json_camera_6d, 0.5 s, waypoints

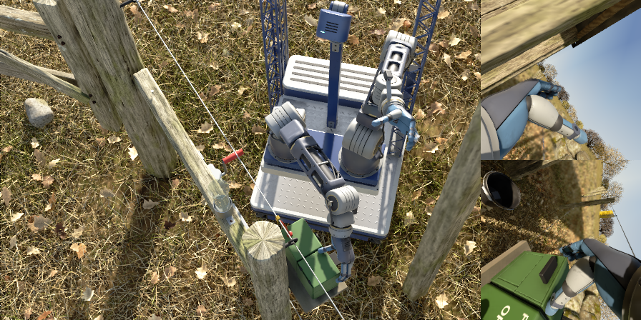R 276 306 1999, -37 61 70, 50 76 -41, 81, tips -6 -13 98, 18 85 106, 3 86 105, -10 85 102. L 384 -71 1723, -58 45 -68, -80 -44 39, 81, tips 13 10 103, 18 -89 104, 3 -89 105, -11 -90 102. Camera 2888, -9 -45 -89
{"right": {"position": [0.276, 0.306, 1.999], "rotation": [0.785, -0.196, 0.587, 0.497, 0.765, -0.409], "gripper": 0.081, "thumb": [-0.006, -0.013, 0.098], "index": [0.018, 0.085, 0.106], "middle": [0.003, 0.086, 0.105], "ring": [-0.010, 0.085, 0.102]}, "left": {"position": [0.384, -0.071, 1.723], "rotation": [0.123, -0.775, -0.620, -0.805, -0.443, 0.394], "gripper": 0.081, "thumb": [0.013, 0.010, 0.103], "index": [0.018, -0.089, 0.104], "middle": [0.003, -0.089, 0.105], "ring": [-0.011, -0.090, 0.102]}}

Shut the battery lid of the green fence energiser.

{"right": {"position": [0.272, 0.298, 1.980], "rotation": [0.798, -0.199, 0.570, 0.498, 0.750, -0.435], "gripper": 0.067, "thumb": [0.037, 0.006, 0.105], "index": [0.018, 0.086, 0.105], "middle": [0.003, 0.085, 0.105], "ring": [-0.011, 0.085, 0.102]}, "left": {"position": [0.383, -0.071, 1.722], "rotation": [0.122, -0.775, -0.620, -0.805, -0.443, 0.394], "gripper": 0.081, "thumb": [0.013, 0.010, 0.103], "index": [0.018, -0.089, 0.104], "middle": [0.003, -0.089, 0.105], "ring": [-0.011, -0.090, 0.102]}}
